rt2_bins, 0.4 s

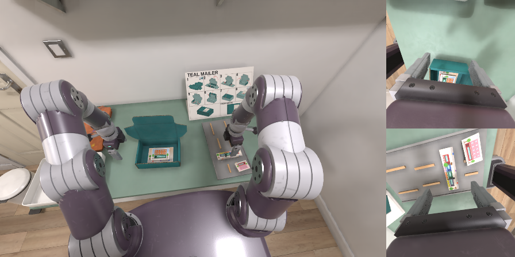R 379 -266 128, 0 1 -100, -100 0 0, 94. L 457 276 124, 0 0 -100, 99 -13 0, 94. Base. Head -10 54. Camera 14 -13 839, 57 -10 -81, -17 -98 0

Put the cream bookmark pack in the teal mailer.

0 126 118 128 128 128 129 0 128 128 128 128 128 128 0 128 128 128 128 128
